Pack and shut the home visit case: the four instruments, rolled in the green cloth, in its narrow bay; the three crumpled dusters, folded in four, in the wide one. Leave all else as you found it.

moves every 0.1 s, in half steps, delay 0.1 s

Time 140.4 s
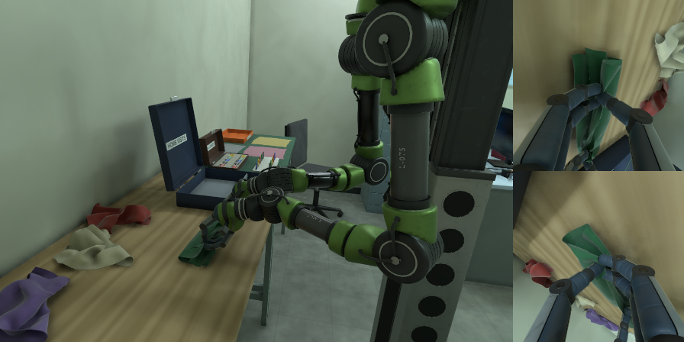C518 R480623492447585500569543443000t500499645i512509646m488509646e601580516 L470623455444582513419443513000t500506645i512495646m488497647e576580385

hold
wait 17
R504502499501500502500 L504502499499500503500
R506504500 L508504498
R513508500503500503500 L511506496500500506500
R515510501503500503500 L514506498502500508500
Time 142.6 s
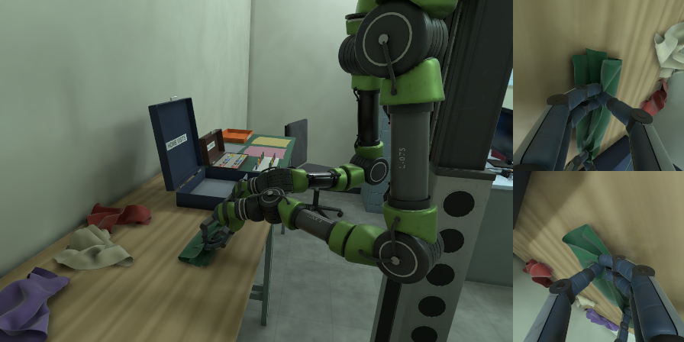C518 R480623492447585500569544443000t500499645i512509646m488509646e601580517 L470623455444582513419442514000t500506645i512495646m488497647e577580385

R515510500504500505500 L514508498502500508500
R513508500 L512506498502500506500
L508504498
hold
hold
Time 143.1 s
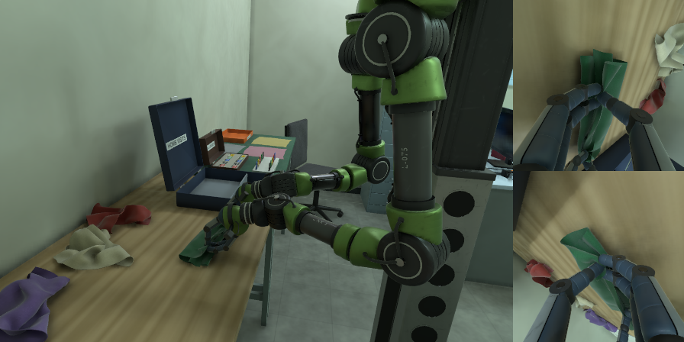C518 R482625492445583502568546443000t500499645i512509646m488509646e603579518 L472624455440579514422439513000t500506645i512495646m488497647e578579382

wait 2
Rt500524482i500479489m500479489 Lt500481490i500514493m500515492
Rt500506493i500493496m500493496 Lt500496496i500501498m500501497
Rt500482500i500511500m500511500 Lt500515500i500484500m500484500
Rt500475501i500519501m500520501 Lt500522500i500478500m500481499
Rt500471502i500522502m500522502 Lt500525501i500477501m500474500
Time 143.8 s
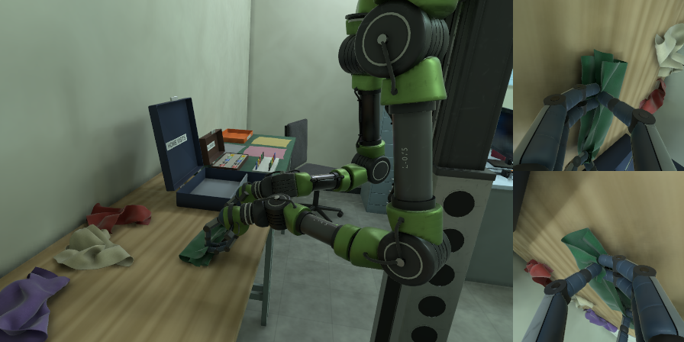C518 R482625492445583502568547443001t500493643i512511645m488511645e603579518 L472625455440579514422439513003t500511644i512489646m488491646e578579382

Rt500482501i500514501m500514501 Lt500514500i500486500m500484500
Rt500493500i500505500m500505500 Lt500505500i500495500m500492500
Li500499500
hold
hold
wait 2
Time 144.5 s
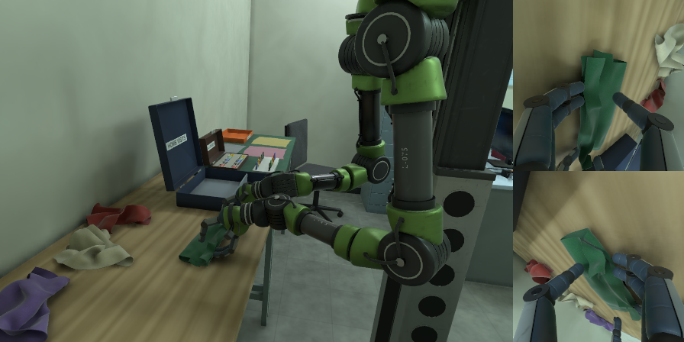C518 R482625492445583502568547443041t500471645i512528647m488528647e603579518 L472625455440579514422439513040t500529645i512472646m488472646e578579382

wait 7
R504498501t500495500i500505500m500505500 L504498499t500506500i500494500m500494500
R506494500t500486500i500514500m500514500 L506496498t500514500i500486500m500486500
R509490501501498497500t500481500i500519500m500519500 L510490499499500498500t500519500i500481500m500481500
R513484500m500516500 L512486498499500496500
R515478500501494496500 L514480498498500494500
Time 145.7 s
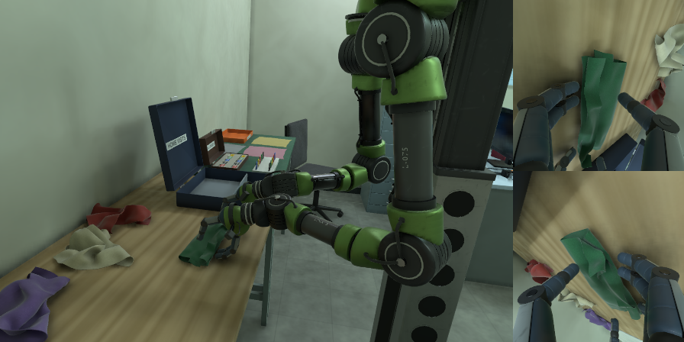C518 R483625492445583502568546444062t500460645i512539647m488539647e603579519 L473624455440579514422439513062t500540645i512461647m488461647e578579382

R514474498500492494500 L515476500499500490500i500496500m500496500
R507468496500488487500 L509470501499500484500
R500464494501482483500 L503466503499502477500
R489460493501478477500 L496460508499502471500
R484458490502472474500 L492458509500504466500
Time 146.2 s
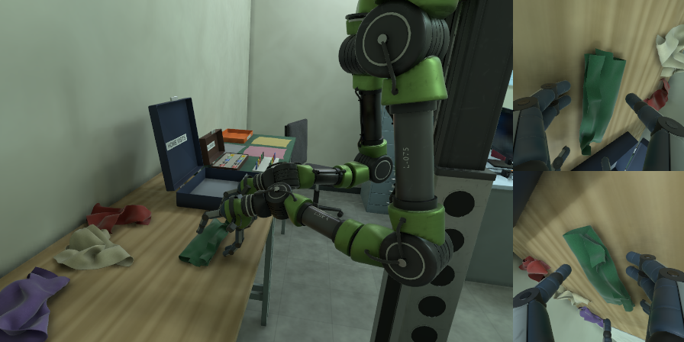C518 R485619492450587499574542448079t500451645i512547647m488548647e605578518 L475619455447584513417446513079t500549645i512452647m488452646e578579382

R479456488504470472500 L491456511499502463500
R479456488505468471500 L491456511501504462500
R479458488507470475500 L493458511499504465500
R482462489507472477500 L494462508500504468500
R487470492507478483500 L496470508500502475500
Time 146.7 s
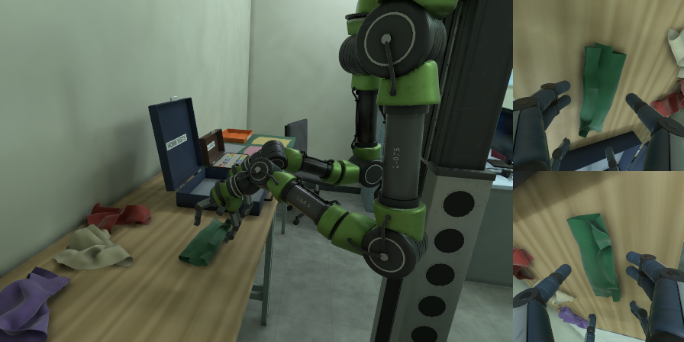C518 R481611489468595493590528466079t500451645i512547647m488548647e596581512 L474611457469594514407468515079t500549645i512452647m488452647e572581391

R493478492505484488500 L497478505501502483500
L499488503499500490500
R501494497501496497500
hold
hold
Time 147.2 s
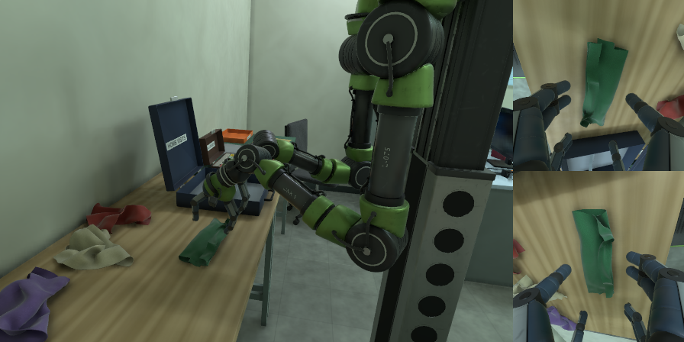C518 R480607488477597493595521477079t500451645i512547647m488548647e589582510 L473607458481597514404479516079t500549645i512452647m488452647e566582396

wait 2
R501502502499500498500t500505500i500496500m500496500 L501502497499500498500t500495500i500504500m500504500
R503504503501500496500t500513500i500488500m500488500 L501506497499500496500t500487500i500512500m500512500
R504510507501498491500 L499512496498500492500m500512500
R506514511502496487500t500512500i500488500m500488500 L498518494494500489500t500488500i500512500m500512500
R507520515503496482500t500501500i500498500m500498500 L495524491491498486500t500499500i500502500m500502500
